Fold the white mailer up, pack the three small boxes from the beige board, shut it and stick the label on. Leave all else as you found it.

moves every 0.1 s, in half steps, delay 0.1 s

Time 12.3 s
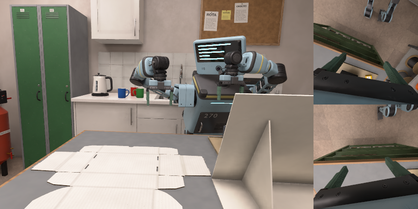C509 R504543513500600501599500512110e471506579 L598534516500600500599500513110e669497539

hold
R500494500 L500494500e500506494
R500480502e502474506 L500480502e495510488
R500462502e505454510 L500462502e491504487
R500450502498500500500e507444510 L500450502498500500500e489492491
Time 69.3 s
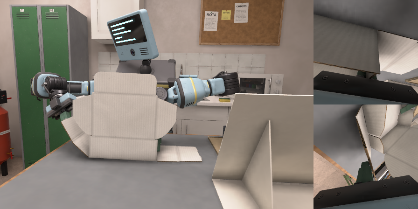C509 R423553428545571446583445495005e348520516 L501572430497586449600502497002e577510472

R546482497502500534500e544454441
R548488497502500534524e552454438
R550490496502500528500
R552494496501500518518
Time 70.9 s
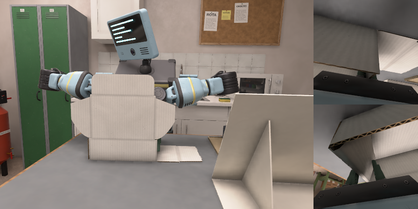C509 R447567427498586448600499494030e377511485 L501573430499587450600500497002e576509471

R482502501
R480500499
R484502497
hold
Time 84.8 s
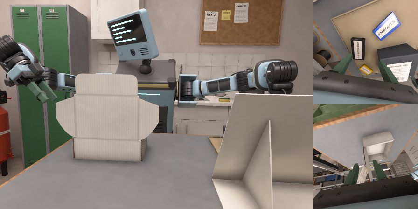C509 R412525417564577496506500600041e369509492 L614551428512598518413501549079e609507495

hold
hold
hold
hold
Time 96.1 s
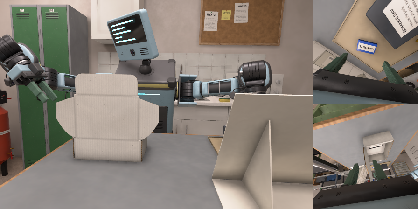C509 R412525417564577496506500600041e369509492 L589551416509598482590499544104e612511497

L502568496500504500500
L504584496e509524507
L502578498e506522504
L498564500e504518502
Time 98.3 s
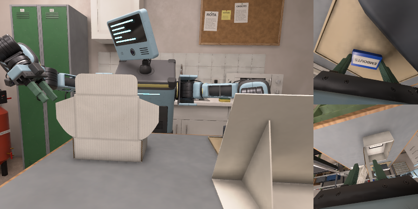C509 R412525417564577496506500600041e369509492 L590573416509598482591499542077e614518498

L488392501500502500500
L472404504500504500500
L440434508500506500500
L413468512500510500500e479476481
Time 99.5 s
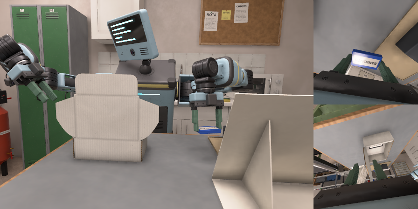C509 R412525417564577496506500600041e369509492 L543550422505598480597499524077e597506484

L393504514500512500500e435490462
L393504514500512500500e431490465
L395502513500514500500
L395502515500514502500
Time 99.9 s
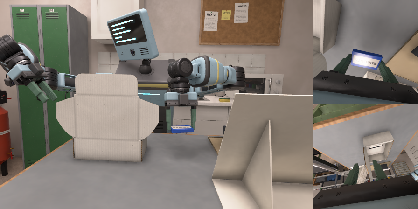C509 R412525417564577496506500600041e369509492 L520550425504598480599499515077e584504476

L393502516500512502500
L393502514500512500500
L393502514500514500500
L395502513498514500500
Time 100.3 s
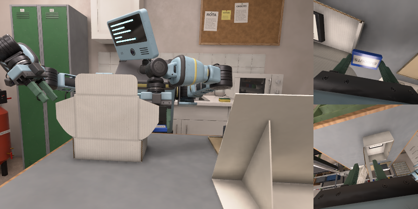C509 R413525417564577496506500600041e369509492 L497551428502598480600499506077e567503470

L395502515498512502500e413494492
L401502515500512502500
L436500509
hold
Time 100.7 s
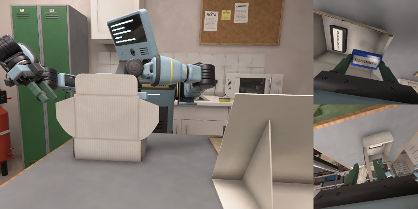C509 R412525417564577496506500600041e369509492 L475551431499598480600500496077e548503468

hold
L504500500
hold
hold
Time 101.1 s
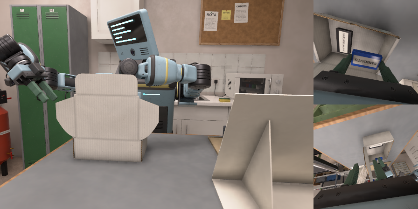C509 R413525417564577496506500600041e369509492 L472551431499598480600500495077e546503468

L500536500
L500572500
L500588500
L500580498
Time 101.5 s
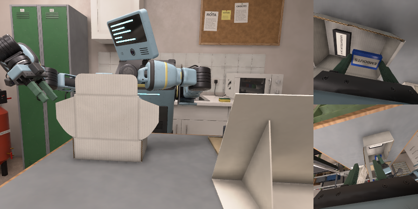C509 R412525417564577496506500600041e369509492 L472559431499598480600500495077e546506467

L502566500
L500548500500500500511
L500526500
hold
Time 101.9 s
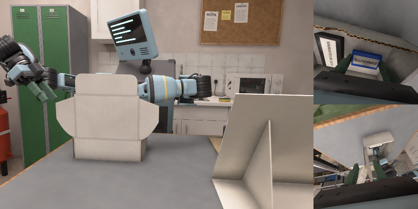C509 R412525417564577496506500600041e369509492 L472573431499598480600500495083e546514465

hold
hold
hold
L500454500
L502408502
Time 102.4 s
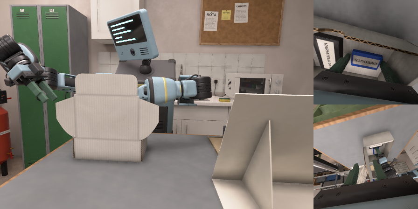C509 R412525417564577496506500600041e369509492 L472573431499598480600500495088e546514465

L508390503
L522402504500498500497
L557432510500494500500e553458512
L587464516500492500500
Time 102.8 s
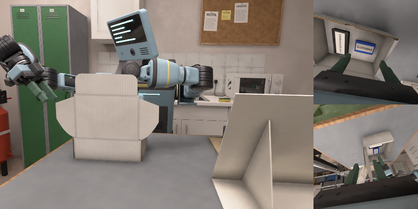C509 R412525417564576496506500600041e369509492 L476552432499598479600500496085e548504467

L604488521500490500500
L608498520500490500500
L608502520500490498500
L608502522500488498497
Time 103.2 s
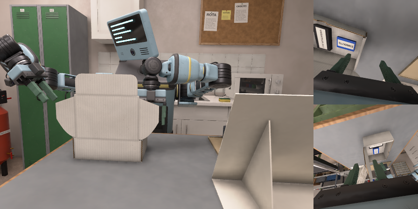C509 R412525417564577496506500600041e369509492 L498549436500598479600500503085e568501471

L608502522502488500500e595504539
L608502520502490500500e596504547
L608502520500490500500e586508550
L606504523500490498497e582512554
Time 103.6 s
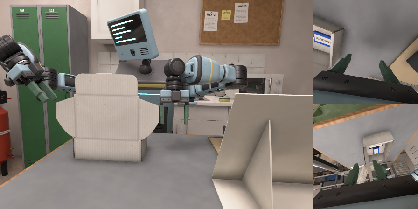C509 R412525417564577496506500600041e369509492 L521549441502598479599500511082e589503479

L606504523502488498500
L608502520502488500500
L608500520500490500500
L608502520500490500497
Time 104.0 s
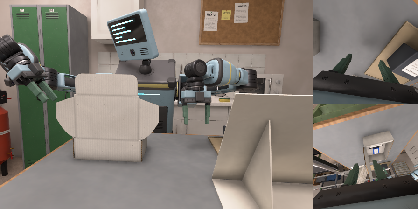C509 R412525417564576496506500600041e369509492 L544550446504598480598500519079e607506492

L606502521500490500500
L606502523502488498500e554518578
L606502523502488498500
L606500521500490500497
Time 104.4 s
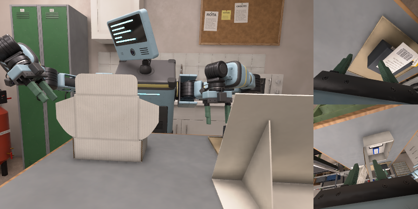C509 R412525417564577496506500600041e369509492 L567550451506598480596500527076e620512509

L608502520500490500500
L608502520500490498500
L606502521500488498500
L606502521500488500497
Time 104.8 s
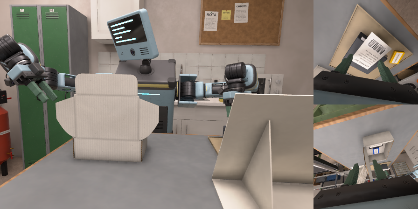C509 R412525417564577496506500600041e369509492 L590550455507598480594500534073e627518525

L606502521500490500500
L606500523500490500500
L606500523500488498500
L600502519500490498500
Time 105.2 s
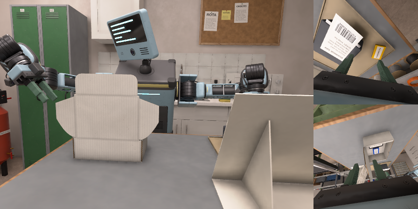C509 R412525417564577496506500600041e369509492 L613551460508598481591500541070e630522538

L561502512500494500500
L522500504
hold
hold
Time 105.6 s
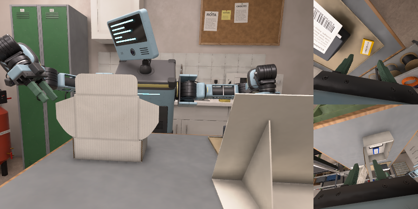C509 R412525417564577496506500600041e369509492 L624551462509598482589500545070e631524544

hold
hold
L502534496
L506568496e501514514
Re498494502 L506584498e501516516
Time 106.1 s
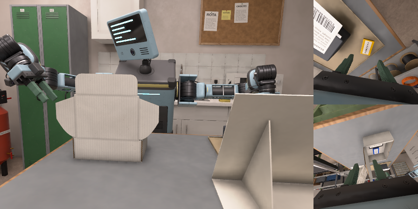C509 R412525417564577496506500600041e369509492 L624553462509598481589500545070e631524544

L502578500e499512516
L500562500e499506514
L500548500
L500524500
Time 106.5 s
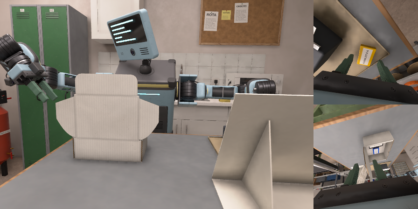C509 R413525417564577496506500600041e368508492 L625570462509598482589500545070e631527547

L500508500
L500500500
L500500500500498500460
L500500500500498500460
